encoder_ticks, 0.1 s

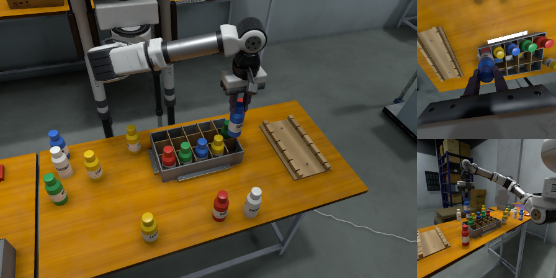R joints 25 116 -74 91 -63 104 74, 675 220 242, 1 0 -100, -1 -100 0, 28. Torso joints 594. Base. Camera 1255 -124 824, -62 28 -73, 34 94 6
2328,3370,1207,3079,1331,3229,2886,28,594,0,0,2048

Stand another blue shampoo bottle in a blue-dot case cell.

2403,3382,1272,3159,1379,3246,2921,22,594,0,0,2048
